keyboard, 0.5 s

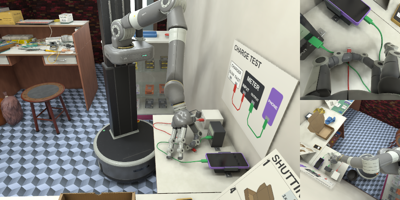R 191 632 633, 29 77 -57, -80 -13 -59, 0, tips 0 -6 155, 30 105 171, 0 11 159, -30 114 166. Base. Camera 644, 0 52 85, 100 0 0

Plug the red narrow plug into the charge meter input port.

> z22 thumb 0 -26 8 index 0 16 -13 middle 0 22 10 ring 0 13 -10
